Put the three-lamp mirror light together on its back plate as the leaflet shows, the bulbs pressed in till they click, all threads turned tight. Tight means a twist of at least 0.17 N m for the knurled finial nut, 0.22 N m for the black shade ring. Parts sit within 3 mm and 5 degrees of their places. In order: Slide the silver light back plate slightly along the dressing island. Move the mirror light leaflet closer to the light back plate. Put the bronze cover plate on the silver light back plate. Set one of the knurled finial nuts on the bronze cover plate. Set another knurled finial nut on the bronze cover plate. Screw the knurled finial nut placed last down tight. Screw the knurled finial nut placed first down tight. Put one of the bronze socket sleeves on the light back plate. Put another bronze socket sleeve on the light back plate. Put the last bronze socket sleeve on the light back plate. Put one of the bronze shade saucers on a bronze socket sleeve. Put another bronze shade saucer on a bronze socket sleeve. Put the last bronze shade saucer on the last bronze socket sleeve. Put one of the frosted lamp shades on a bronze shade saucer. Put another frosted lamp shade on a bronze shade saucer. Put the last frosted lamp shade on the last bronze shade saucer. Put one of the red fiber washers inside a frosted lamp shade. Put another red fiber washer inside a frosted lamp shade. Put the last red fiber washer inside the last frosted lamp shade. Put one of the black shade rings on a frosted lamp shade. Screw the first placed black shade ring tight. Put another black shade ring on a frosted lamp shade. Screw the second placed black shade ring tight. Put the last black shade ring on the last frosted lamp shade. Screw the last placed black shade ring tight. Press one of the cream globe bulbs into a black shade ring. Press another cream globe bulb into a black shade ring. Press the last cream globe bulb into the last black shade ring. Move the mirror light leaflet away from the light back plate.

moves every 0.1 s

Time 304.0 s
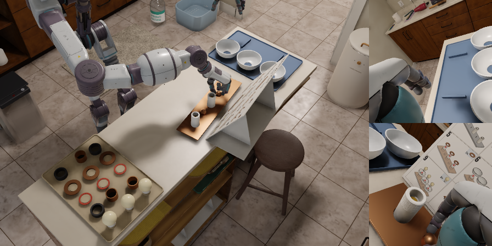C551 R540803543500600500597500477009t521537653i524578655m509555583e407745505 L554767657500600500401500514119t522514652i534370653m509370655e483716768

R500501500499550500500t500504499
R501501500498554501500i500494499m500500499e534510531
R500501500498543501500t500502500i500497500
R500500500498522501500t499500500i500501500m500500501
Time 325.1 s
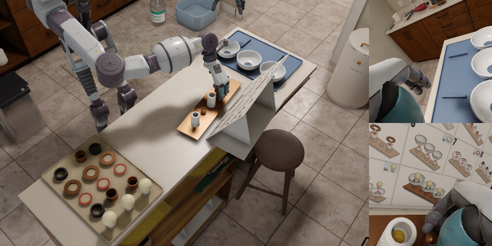C551 R540803543501600501533501406018t520539652i534575654m509578654e423748520 L555767657500600500401500514119t522514652i534370653m509370655e483716768

R500500500498478501500i500502500m500501500
R498500498499452500500t500499500i500502500
R497499498500446500500t500499500i500502500m500501500
R498499498501448499500
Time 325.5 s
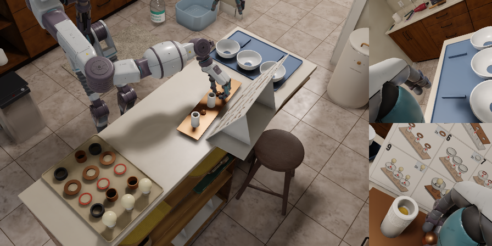C551 R540803543499600499583500444021t521537652i534578654m509580654e414745511 L554767657500600500401500514119t522514652i534370653m509370655e483716768

R500499500502451499500e472491475
R501499500502455499500t500501501i500498501m501497501e480483480
R500498499502460499500t500503501i500497501m501496500e488482486
R499499498502464499500m500495500
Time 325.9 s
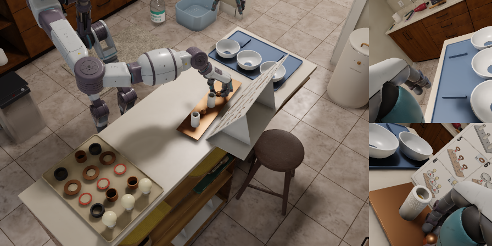C551 R540803543499600499600501496019t522537653i534576655m509578655e407739503 L555767657500600500401500514119t522514652i534370653m509370655e483716768

R500500498502474499500t500504499i500499499m500498499
R501499500501500499500t500509497i499496498m499495498e496521504
R501500501501524500500t501513496i499494498m499494497e497535509
R501500501501537500500t501514495i499494498
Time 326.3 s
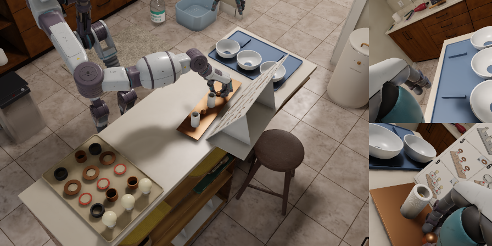C551 R540804543500600501600500495015t521540653i533575654m508576654e405746504 L555767657500600500401500514119t522514652i534370653m509370655e483716768

R501499500500542500500t502515495i499493498m500493497
R501499500499546500500
R502499500498550501500i499493498
R502499501498554501500t501512497i499494498m500494498e536507534
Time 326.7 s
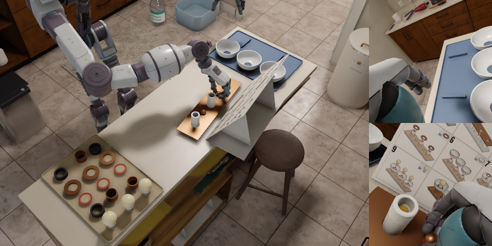C551 R540803543500600502576501435015t522540653i534574654m509576654e411752511 L554767657500600500401500514119t522514652i534370653m509370655e483716768

R502499501498555501500t500505499i500498499m500498499e543489534
R502499501498551501500t500501500i500501500m500501500e544473530
R501499500498517501500t500499500e519473507
R500499500498476501500i500501500m500501500
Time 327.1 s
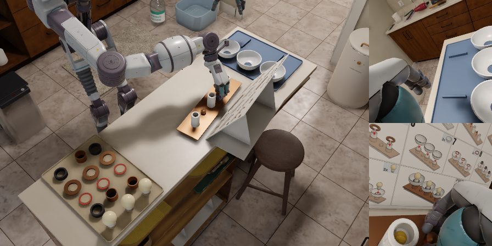C551 R540803543500600500541500409018t521539653i534575654m509579654e424746520 L555767657500600500401500514119t522514652i534370653m509370655e483716768

R498499498499451500500t501499500i500502500
R497500498500445499500t500499499i500503500m500501499
R498499499501448499500t500499499
R500499500502451499500m500501500
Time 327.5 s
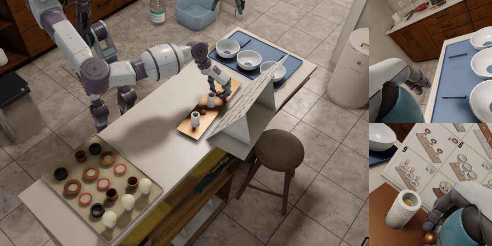C551 R539803543499600498588500453021t522538652i534578654m509579653e411744507 L554767657500600500401500514119t522514652i534370653m509370655e483716768

R501499500502456499500t499502501i500501500m500497501e482485482
R500499499502461499500t499501501m500502501
R500498498502465499500t500502501e495488493
R500500499502476499500t500503499i499498500m500498499e497503498
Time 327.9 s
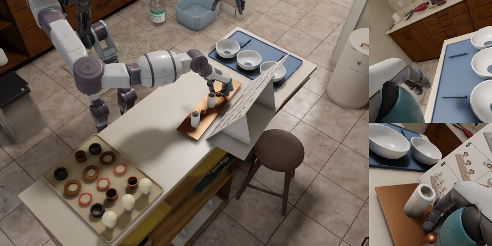C551 R539803543500600499599500514021t522538653i534579654m509581655e406738502 L554767657500600500401500514119t522514652i534370653m509370655e483716768

R501499499501502500500t501510497i499494499m500492498e496522504
R501501501501526501500t501515495i499492498m500490497e498535510
R501500501500538500500
R501499501499543500500t501514496
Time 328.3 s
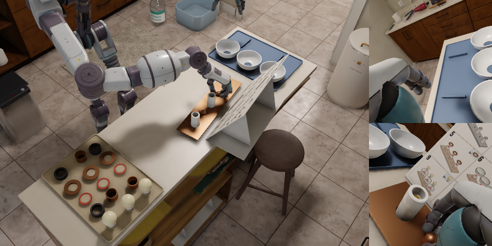C551 R539803543499600500599501487015t522540652i533575654m509577654e405748505 L555767657500600500401500514119t522514652i534370653m509370655e483716768

R502499501499546500500
R502500500499550500500e528509526
R502500500499554500500t501510497i499496499m499495498
R502500501498556501500t501503499i500499499m500498499e544488535
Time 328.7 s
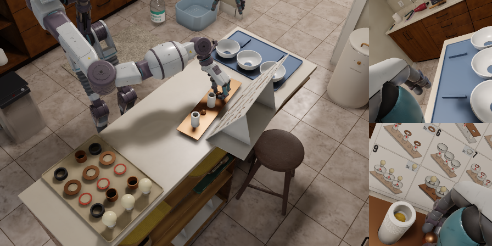C551 R540804543501600502560501420015t521540652i533575654m509577654e415753514 L554767657500600500401500514119t522514652i534370653m509370655e483716768

R502500500498549501500t500500499i500501500m500501500e544472529
R502499500497512501500t500499500
R500499500498472501500i500501500m500501500
R498499498500450500500t500499500i500502500
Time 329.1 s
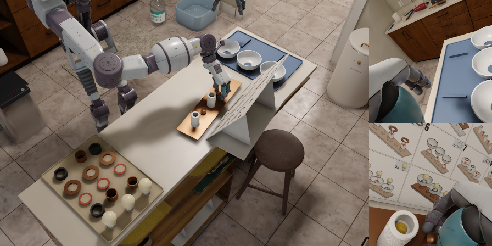C551 R540804543499600499559500419019t521538652i534576653m509579654e421746517 L555767657500600500401500514119t522514652i534370653m509370655e483716768

R497499498501446499500i500501500
R498499499501449499500e467492470
R500499500501452499500t500498501i500503501m500501500
R501499500502456499500t500501501i500503501m500497500e483483482
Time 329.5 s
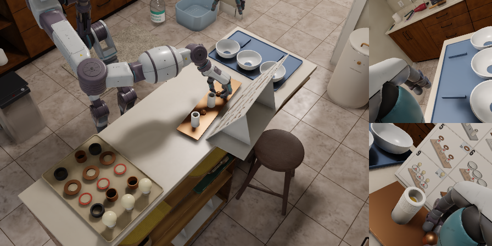C551 R540804543499600498598500478022t521537653i534579654m509580654e409742505 L555767657500600500401500514119t522514652i534370653m509370655e483716768

R500499499502461499500t500503501m500501501
R500499498502465499500t500504500m500501500e495489494
R500499499502479499500t500504499i500498500m500498499e497504499
R501499499502506500500t501509497i499495499m500494498e496524505
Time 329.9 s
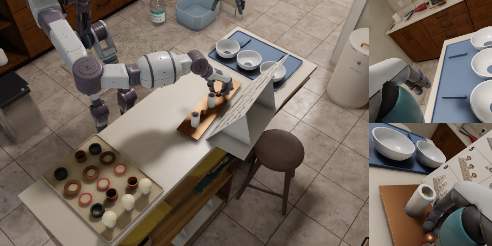C551 R540803543500600499599500517021t522538653i534580655m509579654e406738502 L554767657500600500401500514119t522514652i534370653m509370655e483716768

R501502501501528501500t501515495i499492498m500492497e498536510
R502500501500539500500
R502500501499543500500t501514496i499494499m499493498
R502500501499546500500
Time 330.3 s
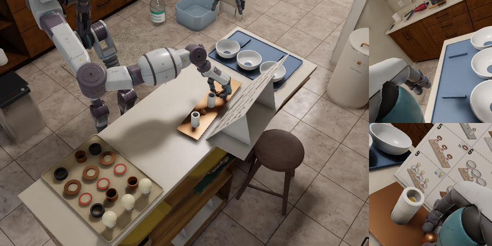C551 R539803543500600501593501462015t522541652i533576654m509577654e407749506 L554767657500600500401500514119t522514652i534370653m509370655e483716768

R503500500499551500500e529508527
R503500500499554501500t501510497i500497498m500495498
R502500501498556501500t500503499i500499499m500499499e545485535
R502500500498546501500t501500500i500501500m500501500e541471527
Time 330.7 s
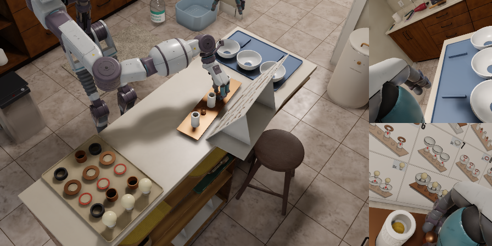C551 R540804543500600502550502414016t521541652i533577654m509577654e420751518 L554767657500600500401500514119t522514652i534370653m509370655e483716768

R502499500497508501500t500499500i500501501m500501500
R500500499498470501500t501499500m500501500
R498499498500449500500i500502500
R497499498501446499500
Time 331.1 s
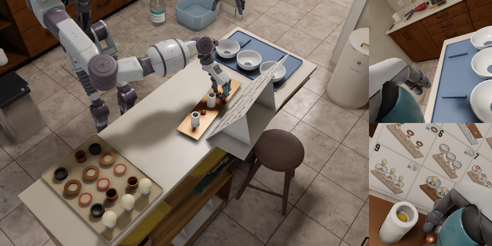C551 R540803543499600499568500427020t522538653i533578654m509579654e417744513 L555767657500600500401500514119t522514652i534370653m509370655e483716768

R498499499501449499500t499500500e467492471
R500500500501452499500t499499500
R501499500502457499500i500501501m501497501e484483483
R500499499502463499500
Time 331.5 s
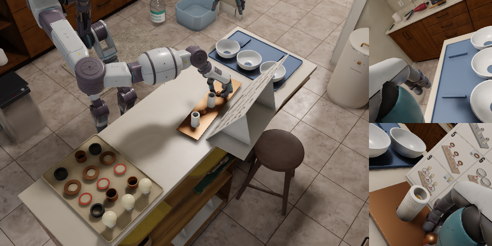C551 R540803543499600498600500493021t522537653i533580655m509578655e407740503 L555767657500600500401500514119t522514652i534370653m509370655e483716768

R500499498502466499500m500501500
Rt500506499i500497499m500498498e497505499
R501500501502506500500t501512497i500494498m499496497e497523505
R501500502501528501500t501516496i499493498m499493498e498533509
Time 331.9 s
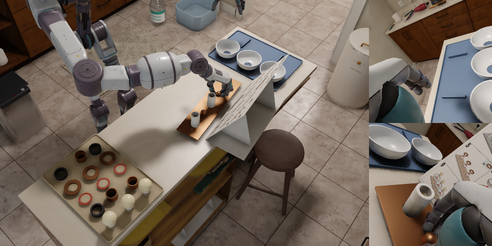C551 R539804543500600500600500506017t521540652i533577654m509577653e405742503 L554767657500600500401500514119t522514652i534370653m509370655e483716768

R501500502500539500500t501512497m500495499
R502499501499543500500t502513496m500495498
R502500501499546500500
R502500501499551500500t503514496i499494498m500493497e529508527
